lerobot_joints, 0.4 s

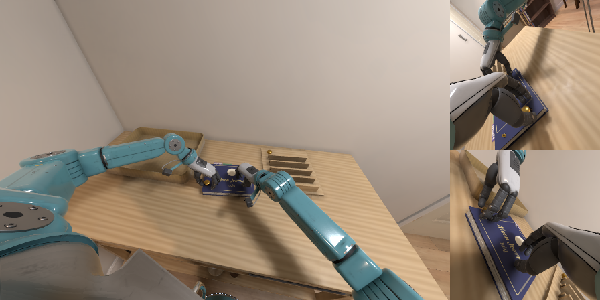R joints 52 0 -64 75 30 -43 11, 516 157 45, 18 24 -95, 56 77 30, 20, tips 15 30 124, 21 65 126, 4 65 125. L joints 40 65 -49 104 91 -55 -46, 432 275 43, 0 1 -100, -36 93 0, 31, tips 15 -24 124, 24 -70 126, 6 -70 125. Torso joints 297. Base. Head 28 42. Camera 142 38 560, 66 35 -67, 47 -88 0
{"right_j1.pos": 52.0, "right_j2.pos": 0.0, "right_j3.pos": -64.3, "right_j4.pos": 75.5, "right_j5.pos": 30.5, "right_j6.pos": -42.8, "right_j7.pos": 11.0, "right_grip.pos": 21, "right_thumb_x.pos": 14.9, "right_thumb_y.pos": 29.9, "right_thumb_z.pos": 123.9, "right_index_x.pos": 20.9, "right_index_y.pos": 64.7, "right_index_z.pos": 125.7, "right_middle_x.pos": 3.9, "right_middle_y.pos": 64.9, "right_middle_z.pos": 125.1, "left_j1.pos": 40.4, "left_j2.pos": 64.6, "left_j3.pos": -48.6, "left_j4.pos": 104.4, "left_j5.pos": 91.4, "left_j6.pos": -55.0, "left_j7.pos": -45.6, "left_grip.pos": 32, "left_thumb_x.pos": 14.6, "left_thumb_y.pos": -24.0, "left_thumb_z.pos": 124.4, "left_index_x.pos": 24.0, "left_index_y.pos": -69.8, "left_index_z.pos": 125.6, "left_middle_x.pos": 6.4, "left_middle_y.pos": -70.3, "left_middle_z.pos": 125.2, "t1.pos": 297.5, "forward.pos": 0.0, "left.pos": 0.0, "turn_left.pos": 0.0, "pan.pos": 27.9, "tilt.pos": 41.9}

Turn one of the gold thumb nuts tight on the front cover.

{"right_j1.pos": 50.8, "right_j2.pos": -0.3, "right_j3.pos": -64.9, "right_j4.pos": 73.2, "right_j5.pos": 29.8, "right_j6.pos": -40.7, "right_j7.pos": 10.5, "right_grip.pos": 37, "right_thumb_x.pos": 16.8, "right_thumb_y.pos": 14.4, "right_thumb_z.pos": 126.4, "right_index_x.pos": 20.8, "right_index_y.pos": 64.6, "right_index_z.pos": 125.7, "right_middle_x.pos": 3.9, "right_middle_y.pos": 65.1, "right_middle_z.pos": 125.5, "left_j1.pos": 41.2, "left_j2.pos": 63.7, "left_j3.pos": -47.1, "left_j4.pos": 98.6, "left_j5.pos": 94.2, "left_j6.pos": -56.3, "left_j7.pos": -49.2, "left_grip.pos": 32, "left_thumb_x.pos": 14.4, "left_thumb_y.pos": -24.0, "left_thumb_z.pos": 124.6, "left_index_x.pos": 23.8, "left_index_y.pos": -69.8, "left_index_z.pos": 124.9, "left_middle_x.pos": 5.9, "left_middle_y.pos": -69.5, "left_middle_z.pos": 125.1, "t1.pos": 296.5, "forward.pos": 0.1, "left.pos": 0.0, "turn_left.pos": 0.0, "pan.pos": 27.8, "tilt.pos": 42.0}
